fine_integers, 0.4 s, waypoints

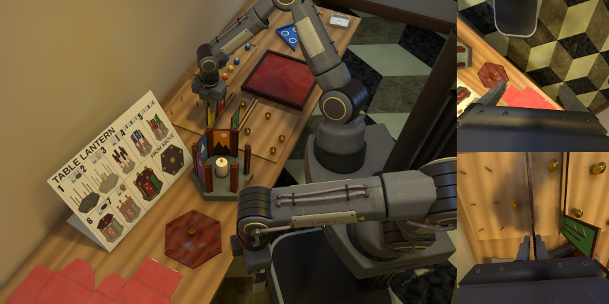R 417 -448 919, 0 0 -100, -80 59 0, 12. L 435 221 1124, 0 0 -100, 0 100 0, 110. Base. Camera 556 573 1987, -12 -60 -79, -98 20 0
41743,-44818,91907,-14144,28025,-22,1168,43482,22136,112383,0,-31395,-5,11000,0,0,0

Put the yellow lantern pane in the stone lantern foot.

41743,-44818,93307,-14040,28128,27,9,43483,22109,112388,0,-31405,4,11000,-5,17,14
